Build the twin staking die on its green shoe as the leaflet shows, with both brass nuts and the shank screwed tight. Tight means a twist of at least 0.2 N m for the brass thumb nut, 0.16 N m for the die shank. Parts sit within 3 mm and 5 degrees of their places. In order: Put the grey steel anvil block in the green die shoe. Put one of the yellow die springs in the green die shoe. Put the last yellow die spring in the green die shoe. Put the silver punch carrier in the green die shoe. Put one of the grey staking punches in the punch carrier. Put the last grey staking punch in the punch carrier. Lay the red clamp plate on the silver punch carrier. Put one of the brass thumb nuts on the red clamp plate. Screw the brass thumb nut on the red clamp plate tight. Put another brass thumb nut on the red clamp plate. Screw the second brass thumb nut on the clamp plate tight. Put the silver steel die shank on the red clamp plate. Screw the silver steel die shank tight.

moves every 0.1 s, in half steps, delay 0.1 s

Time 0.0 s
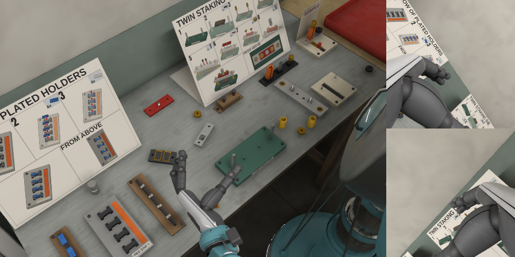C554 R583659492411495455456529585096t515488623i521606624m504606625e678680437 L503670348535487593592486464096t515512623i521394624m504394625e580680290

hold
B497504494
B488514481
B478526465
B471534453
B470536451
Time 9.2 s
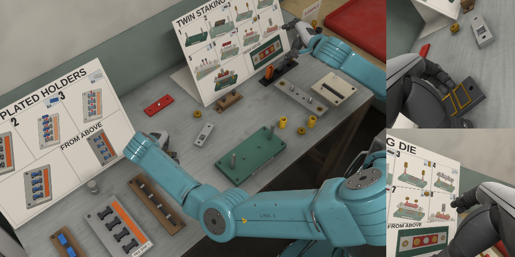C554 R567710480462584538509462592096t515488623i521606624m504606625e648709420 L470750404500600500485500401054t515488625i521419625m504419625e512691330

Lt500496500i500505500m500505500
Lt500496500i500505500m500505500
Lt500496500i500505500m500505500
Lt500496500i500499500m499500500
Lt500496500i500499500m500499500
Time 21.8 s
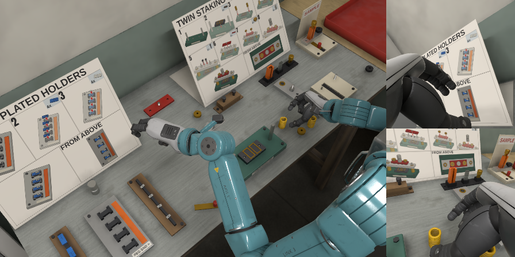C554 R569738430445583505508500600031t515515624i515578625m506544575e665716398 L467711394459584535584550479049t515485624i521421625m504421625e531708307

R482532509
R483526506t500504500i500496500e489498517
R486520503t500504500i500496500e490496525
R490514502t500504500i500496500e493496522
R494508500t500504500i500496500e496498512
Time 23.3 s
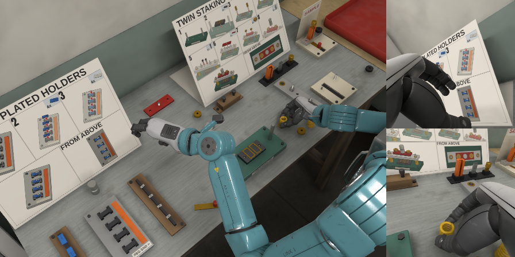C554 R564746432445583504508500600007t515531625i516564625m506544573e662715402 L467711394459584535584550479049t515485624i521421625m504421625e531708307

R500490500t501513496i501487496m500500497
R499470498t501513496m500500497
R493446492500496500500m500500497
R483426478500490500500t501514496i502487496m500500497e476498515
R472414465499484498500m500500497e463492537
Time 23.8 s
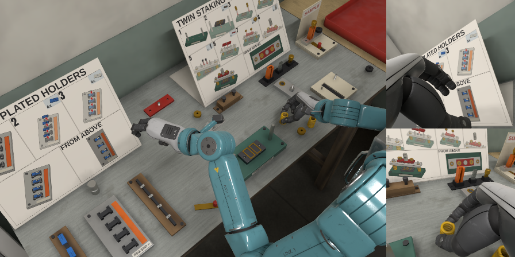C554 R563738431444583503506500600006t515532624i515563625m506544569e661715402 L467711394459584535584550479049t515485624i521421625m504421625e531708307

R466408453499480498500m500500497e447490535
R462418450500478500500e442492517
R462440448500478500500m500500497e448494502
R468472459500480500500e468496499
R480506475500484500500e496498501
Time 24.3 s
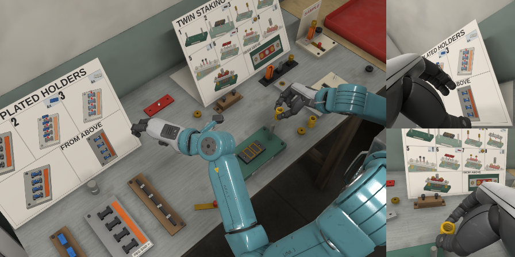C554 R554718418445583493488500599006t515532624i515563625m507544564e648714408 L467711394459584535584550479049t515485624i521421625m504421625e530708307

R492520490e510500503
R499512498498496501500e510500503
hold
R500500500
hold
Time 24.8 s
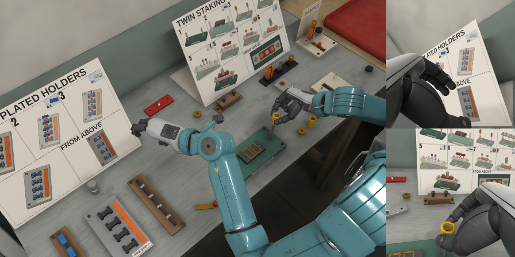C554 R553721416446583489482501598006t515532624i515563625m507544563e648713408 L467711394459584535584550479049t515485624i521421625m504421625e531708307

hold
R497502499
R496506500502500499500
R496508500
R497510499
R500514500
R502518499
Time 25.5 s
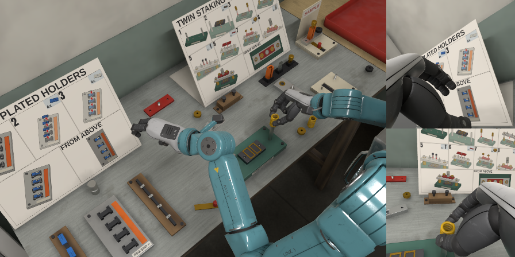C554 R552722416446583490482500598006t515532624i515563625m507544563e648713407 L467711394459584535584550479049t515485624i521421625m504421625e531708307

R502522499
R500524500
R500528500
R500534500
R500538500
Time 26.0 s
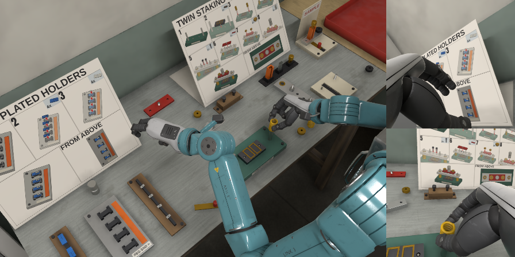C554 R552728416446584490482500598006t515532624i515563625m507544563e651714406 L467711394459584535584550479049t515485624i521421625m504421625e531708307

R500538500e511502502
R501534502
R501530502
R500524500
R501520497
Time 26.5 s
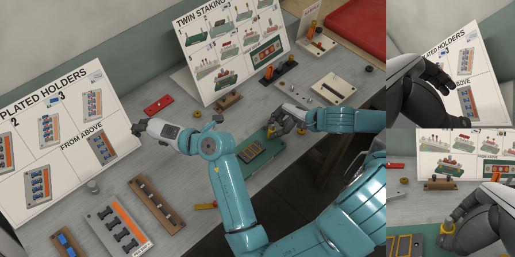C554 R552738416446584490482500598006t515532624i515563625m507544563e653715406 L467711394459584535584550479049t515485624i521421625m504421625e530708307

hold
R500504500
hold
hold
hold
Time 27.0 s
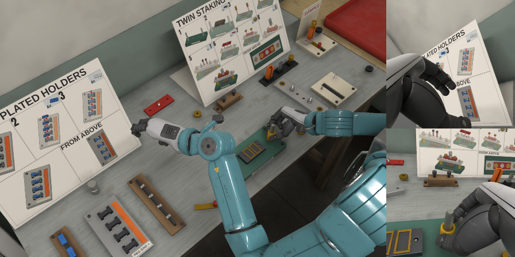C554 R552740416446584490482500598006t515532624i515563625m507544563e654715406 L467711394459584535584550479049t515485624i521421625m504421625e530708307

R500500500t500507498i501493498
R500502500t501500500i500499500
Rt500499500i500501500
Rt500499500i500502500
Rt500498500i500502500
Rt500497500i500503500
Rt500493500i500505500m500499504
R502490499i500505500m500500506
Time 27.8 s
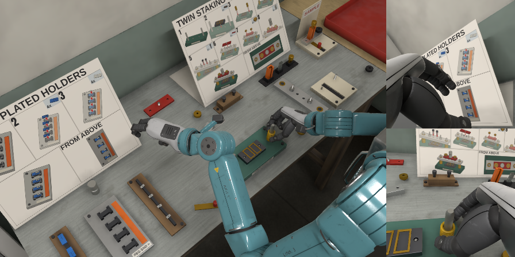C554 R552741416446584490482500598012t515529624i515567625m507544564e654715405 L467711394459584535584550479049t515485624i521421625m504421625e530708307

R507474502t500490500i500509500m500500506
R522460507502502499500t500490500i500509500m500500506
R545454513502508499500m500500505e525498510
R572462520508520497500i500503500e539500502
R593480527519532493500e549502484
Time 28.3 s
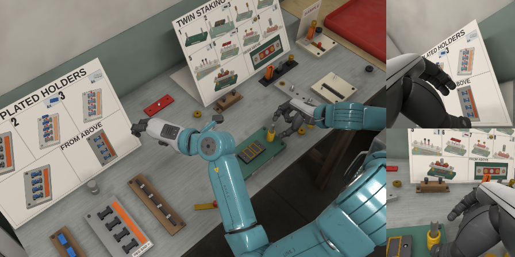C554 R559732418446584494486499599029t515516624i515578625m507543573e657715407 L467711394459584535584550479049t515485624i521421625m504421625e530708307

R605496529523540494500m500500501e557502475
R605508531518542497500e564498476
R597516532503540501500e564494483
R583522533485534506500
R561524526479528508500
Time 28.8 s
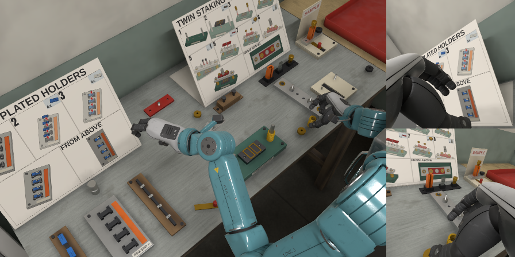C554 R585733427450585519520490597031t515515624i515578625m507543574e672714402 L467711394459584535584550479049t515485624i521421625m504421625e530708307

R539526518485522506500
R518522508492516503500
R506512504
hold
hold
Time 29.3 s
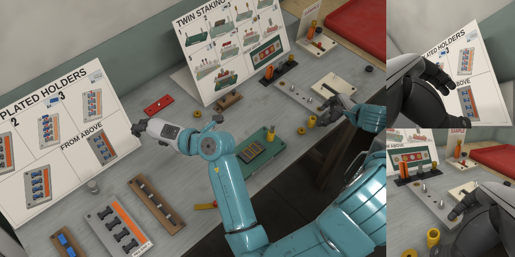C554 R592738430449584518534500594031t515515624i515578625m507543574e679713399 L467711394459584535584550479049t515485624i521421625m504421625e531708307

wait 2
R491514503499500498500t500505500i500495500
R484528508
R482532509t500505500
R483528506t500504500i500496500
R487522505t500504500i500496500e489502506
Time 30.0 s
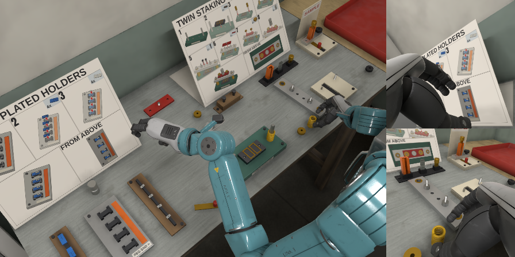C554 R589742432450585518534500594024t515519624i515574625m507543574e677714399 L467711394459584535584550479049t515485624i521421625m504421625e531708307

R491516503t500504500i500496500
R494508502t500504500i500496500
Rt500504500i500496500
Rt500504500i500496500
Rt500505500i500496500
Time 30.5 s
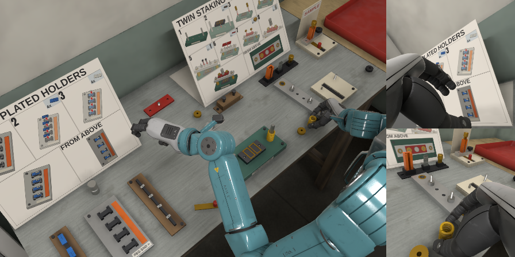C554 R587746432450585518534500594016t516525625i515568625m507543574e675714400 L467711394459584535584550479049t515485624i521421625m504421625e530708307

Rt500505500i500496500
Rt500505500i500496500
Rt499505500i500496500
Rt500502499i500498499
Rt500506498i501494498m500500499
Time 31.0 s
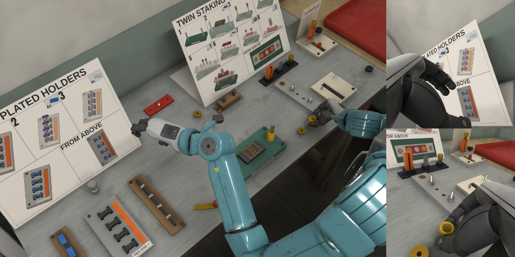C554 R587746432450585518534500594009t516530625i515564626m507543574e675714400 L467711394459584535584550479049t515485624i521421625m504421625e530708307

Rt501510497i502489497m500500497
Rt501512496i502488496
R500490500t501513496i502488496m500500497
R500470500i501488496m500500497
R492444495499494498500t501513496m500500497
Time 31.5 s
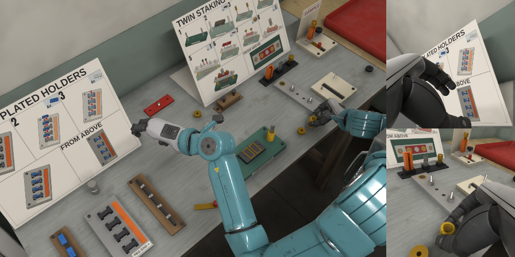C554 R587745432450585518534500594006t515531624i516562625m507544571e675714400 L467711394459584535584550479049t515485624i521421625m504421625e530708307

R475422486500486496500m500500497e465504515
R454414474500478494500i502487496m500500497e441506520
R432420461500468494500m500500497e420504521
R415430450499462492500m500500497e408502517
R407442445500458494500e404496512
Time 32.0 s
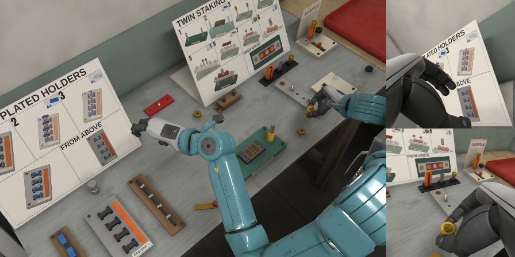C554 R578726427451587510519499598006t515532624i515562625m507544567e663715403 L467711394459584535584550479049t515485624i521421625m504421625e530708307

R401454441499456496500t502513496m500501497e407490509
R399466439497454497500e413486507
R396474438497454499500e420482504
R396482438496454501500e427480504
R395490436497454503500e432472525
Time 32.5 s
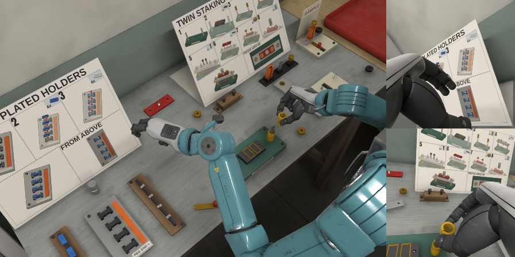C554 R552715410455589491479500598007t516532624i515562625m507545563e639712405 L467711394459584535584550479049t515485624i521421625m504421625e531708307

R396500438496456506500e435460550
R404510444495458508500e446452561
R421522453495462508500e461456557
R443530468495470508500e479470540
R466532483496478506500e495488521
